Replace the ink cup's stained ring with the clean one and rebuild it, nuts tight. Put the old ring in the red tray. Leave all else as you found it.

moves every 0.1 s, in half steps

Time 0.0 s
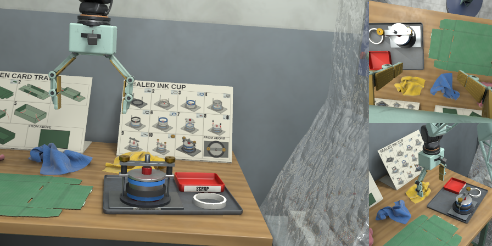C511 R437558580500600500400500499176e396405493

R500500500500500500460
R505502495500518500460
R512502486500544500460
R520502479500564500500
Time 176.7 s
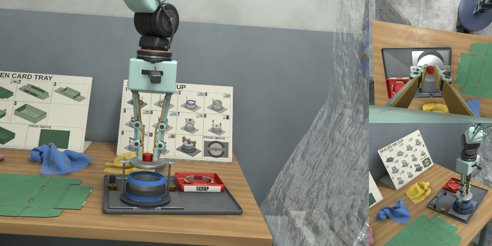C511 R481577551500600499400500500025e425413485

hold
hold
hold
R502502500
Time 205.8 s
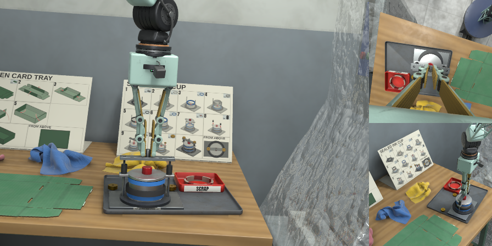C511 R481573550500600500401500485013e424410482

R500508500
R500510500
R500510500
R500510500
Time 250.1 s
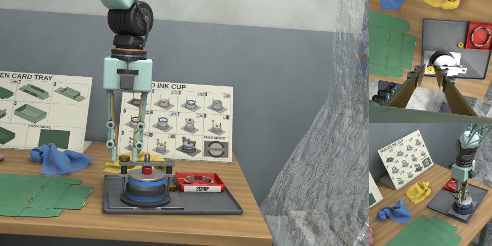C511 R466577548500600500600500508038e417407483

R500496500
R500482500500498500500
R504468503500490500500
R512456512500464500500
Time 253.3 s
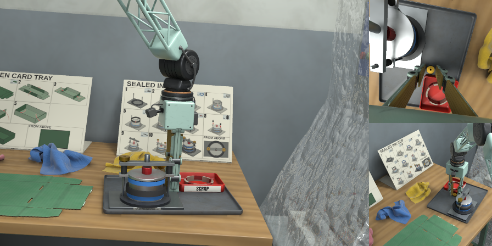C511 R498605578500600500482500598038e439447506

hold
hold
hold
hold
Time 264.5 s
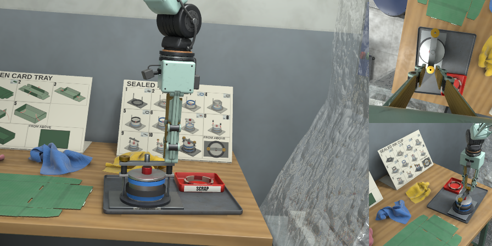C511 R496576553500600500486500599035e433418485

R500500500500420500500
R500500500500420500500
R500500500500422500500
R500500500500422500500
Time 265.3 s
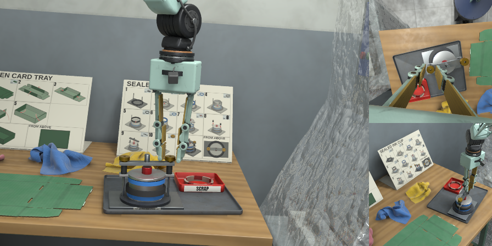C511 R495576553500600500401500513035e433418484

R500498500500422500500
R500500500500422500500
R500500500500422500500
R500500500500422500500
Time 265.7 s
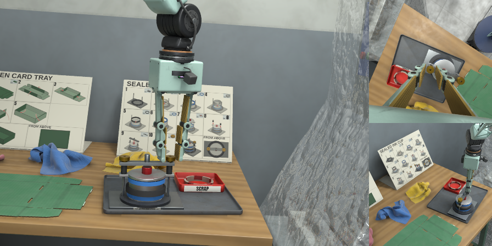C511 R495576553500600500411500454035e432418484

R500500500500422500500
R500500500500422500500
R500500500500422500500
R500500500500422498500
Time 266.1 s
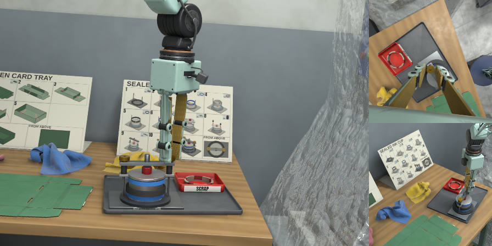C511 R496576553500600500453500412035e433418484

R500500500500422498500
R500498500500422500500
R500500500500420500500
R500500500500422500500
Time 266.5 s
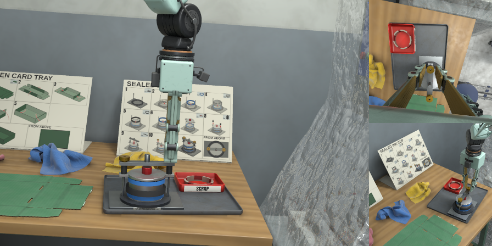C511 R495576553500600500513500401035e432418484

R500500500500422500500
R500500500500434500484
R500500500500464500500
R500500500500500500500
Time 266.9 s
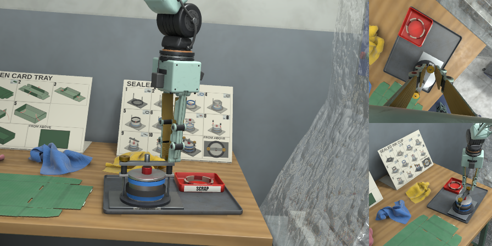C511 R495576553500600500549500413032e433418484

R500500500500542500500
R500500500500570500500
R500500500500580500500
R500500500500580500491
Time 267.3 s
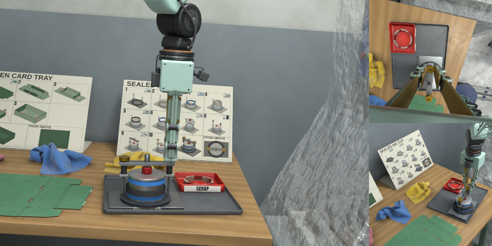C511 R495576553500600500507500400026e432418484

R500500500500578500500
R500500500500578500500
R500500500500580500500
R500500500500578500500
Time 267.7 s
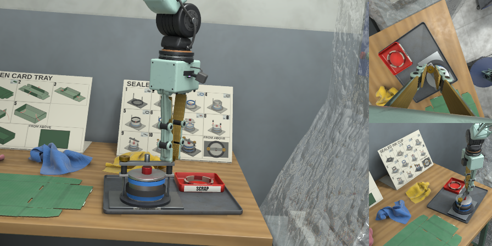C511 R495576553500600500442500418026e432418484

R500500500500578500500
R500500500500580502500
R500500500500578502500
R500500500500578500500
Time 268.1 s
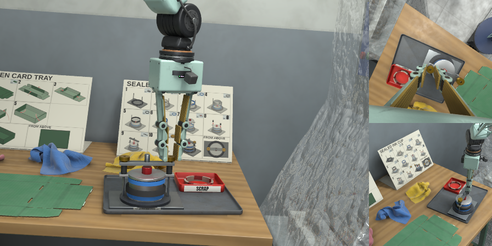C511 R495576553500600500406500466026e432418484

R500500500500578500500
R500500500500578500500
R500500500500578500500
R500502500502580500500
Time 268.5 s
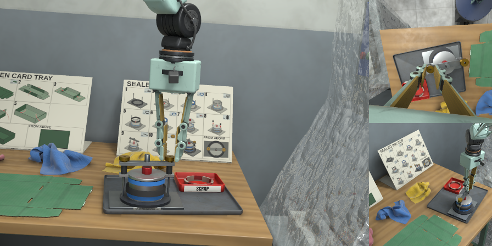C511 R495576553500600500403500526026e432418485

R500502500502580500500
R500502500500578500500
R500502500500578502500
R500502500500578502500
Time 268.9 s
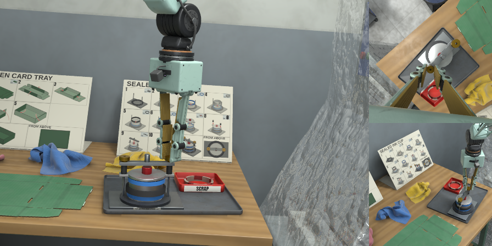C511 R495576553500600500430500572026e432418485

R500502500500578500500
R500502500502578500500
R500502500502578500500
R500502500500578500500
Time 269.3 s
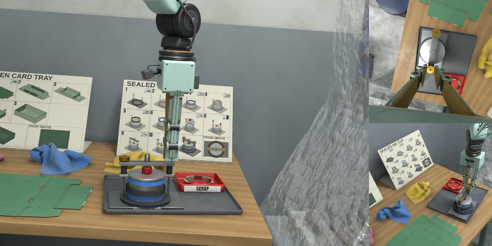C511 R495576553501600500491500600026e432418485

R500502500500580502500
R500502500502580500500
R500502500500578500500
R500502500500578500500
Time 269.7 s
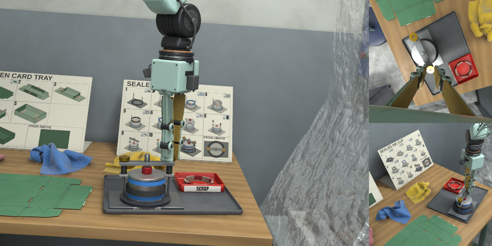C511 R495576553500600500543500590026e432418485

R500502500502578500500
R500502500502578500500
R500502500500578500500
R500502500500578500500
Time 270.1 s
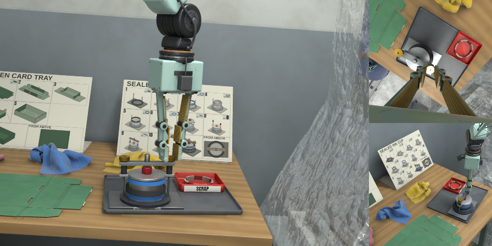C511 R495576553500600500590500543026e432418485

R500502500502578500500
R500502500502578500500
R500502500500580500500
R500502500500578500500
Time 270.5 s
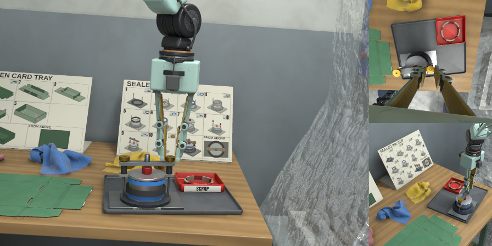C511 R495576553500600500599500483026e432418485

R500502500500578500510
R500502500500558500500
R500502500500528500500
R500500500500508500500
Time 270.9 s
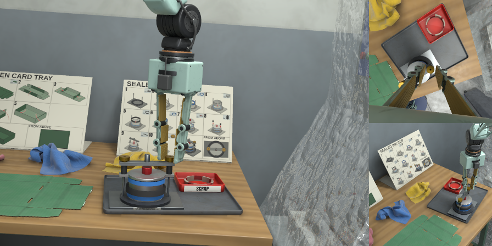C511 R496576553500600500586500450036e433419485

hold
hold
hold
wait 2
R500500500500466500500
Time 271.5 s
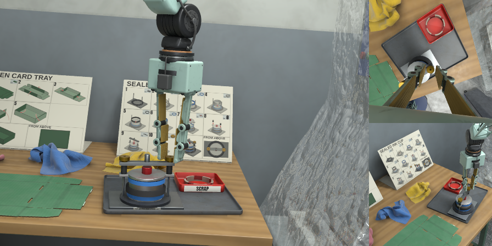C511 R495576553500600500587500450036e432418485

R500500500500432500500
R500500500500422500500
R500500500500422500500
R500500500500422500500
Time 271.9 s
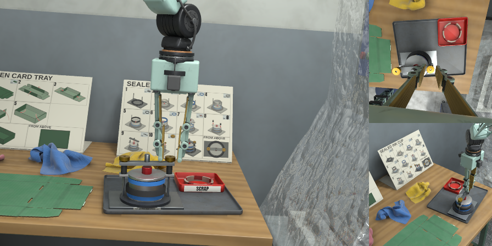C511 R495576553500600500600500504036e432418485

R500500500500420500500
R500500500500420500500
R500500500500422500500
R500500500500422500500
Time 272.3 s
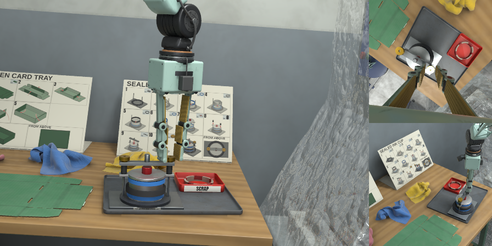C511 R495576553500600500580500560036e432418485

R500500500500422500500
R500500500500422500500
R500500500500422500500
R500500500500422500500
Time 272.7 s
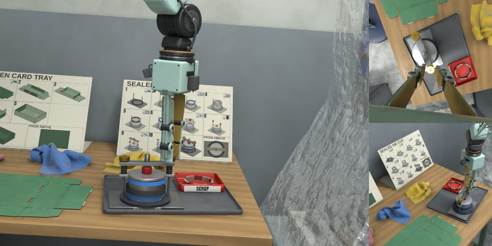C511 R495576553500600500538500592036e433418484

R500500500500422500500
R500500500500422500500
R500500500500422498500
R500502500500422498500
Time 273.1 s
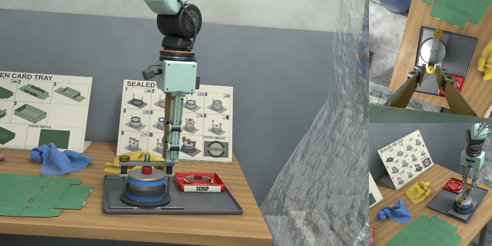C511 R496576553500600501471499596036e433418484

R500500500498422500500
R500500500498422500500
R500500500500422500500
R500500500500422500500
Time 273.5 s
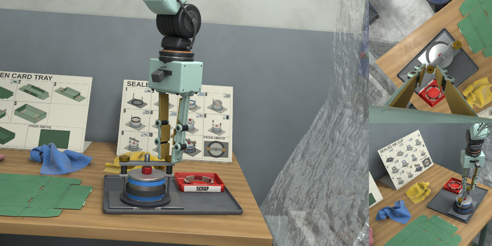C511 R495576553500600500427500568036e432418485

R500500500500420500500
R500500500500422500500
R500500500500422500500
R500500500500422500500
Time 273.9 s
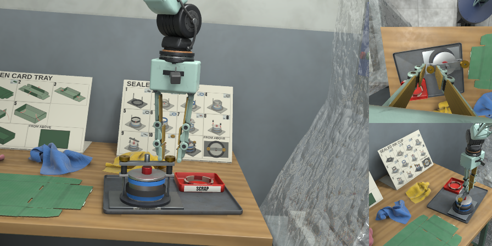C511 R496576553500600500400500506036e433418485

R500500500500422500500
R500500500500422500500
R500500500500422500500
R500500500500422500500
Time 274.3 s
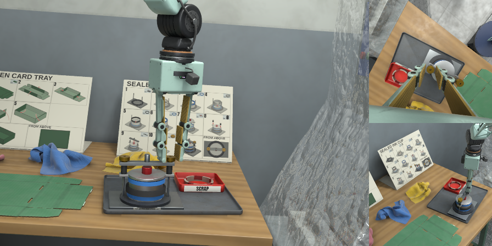C511 R495576553500600500415500448036e433419485

R500500500500422498500
R500500500500422498500
R498500500500420500500
R500500500500422500500
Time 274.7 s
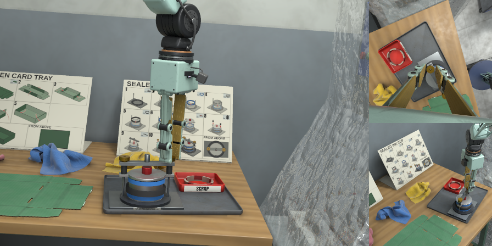C511 R495576553500600500461500408036e432418485

R500500500500422500500
R500498500500422500500
R502500500500422500500
R500500500500422500500
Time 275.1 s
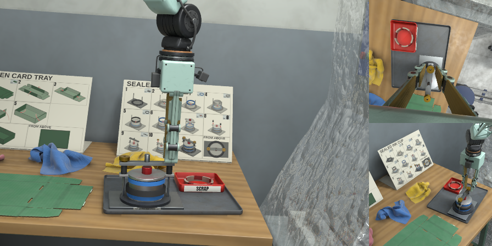C511 R495576553500600500520500402036e433418484

R500500500500434500483
R500500500500462500500
R500502500500500500500
R500500500500542500500
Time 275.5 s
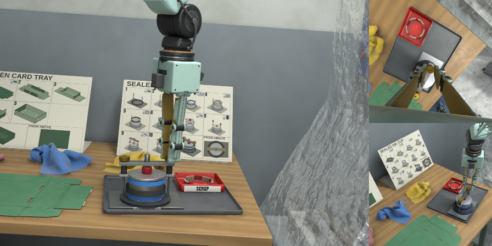C511 R496576553500600500547500412026e433418485

R500500500500570500500
R500500500500580500500
R500500500500580500492
R500500500500580500500
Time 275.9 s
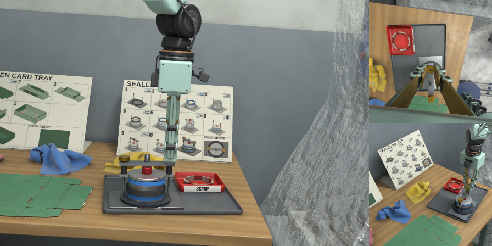C511 R496576553500600500492500400026e432418485

R500500500500578500500
R500500500500578500500
R500500500500578500500
R500500500500578500500
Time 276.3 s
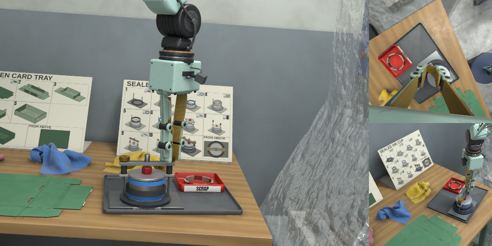C511 R495576553500600500436500423026e432418485

R500500500500578500500
R500500500502578500500
R500500500502580500500
R500500500500580500500
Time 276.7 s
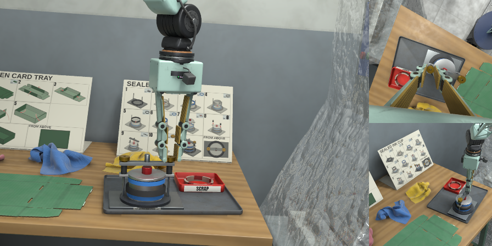C511 R496576553500600501404500474026e433418484

R500500500500578500500
R500500500500578500500
R500500500500578500500
R500500500500578500500
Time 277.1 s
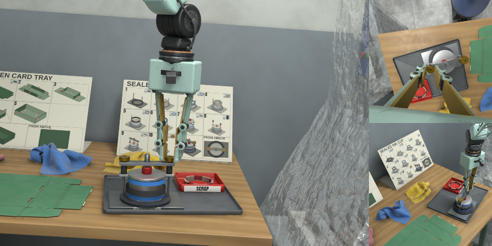C511 R495576553500600500406500533026e432418485

R500500500500578500500
R500500500500578500500
R500500500502578500500
R500500500502580500500
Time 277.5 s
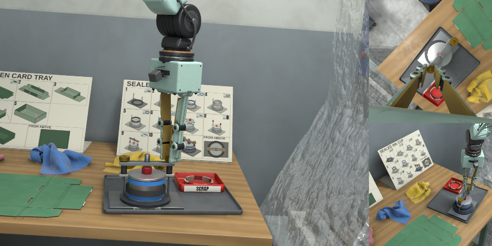C511 R495576553500600500436500576026e432418485

R500500500500580500500
R500500500500578502500
R500500500502578502500
R500502500500578500500
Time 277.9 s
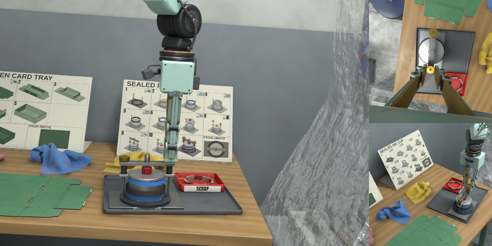C511 R496576553500600500491500600026e433419485

R500502500500578500500
R500500500500578500500
R500502500502578500500
R500502500502578500500
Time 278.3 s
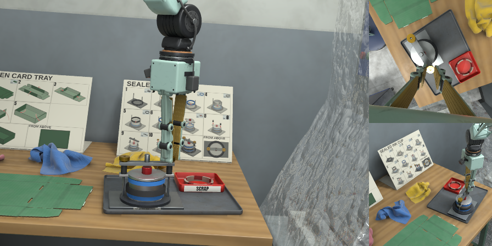C511 R495576553500600500556500583026e433419485

R500500500500578500500
R500500500500580500500
R500502500500580500500
R500502500500578500500
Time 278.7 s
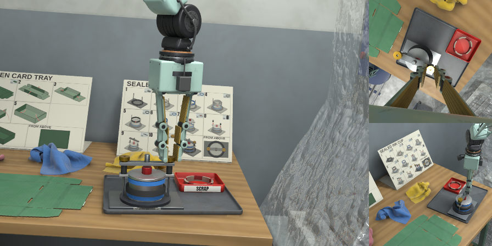C511 R496576553500600500594500535026e433419485

R500502500500578500500
R500502500500578500500
R500502500500578500500
R500502500500578500510
